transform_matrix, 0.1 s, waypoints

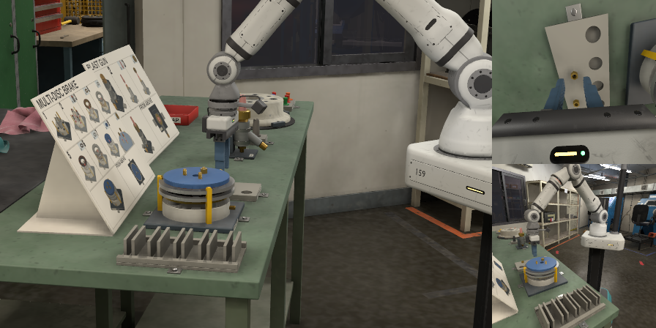R 501 -343 62, 1 -1 -100, 73 68 0, 30. Base. Camera 1468 1197 545, -54 -80 -25, -83 55 2
matrix: -0.684 0.729 0.006 0.501 0.729 0.684 -0.008 -0.343 -0.010 -0.002 -1.000 0.062; gripper: 0.030
base: 0.000 0.000 0.000

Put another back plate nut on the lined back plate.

matrix: -0.685 0.728 0.008 0.502 0.728 0.685 -0.007 -0.343 -0.010 0.001 -1.000 0.036
base: 0.000 0.000 0.001
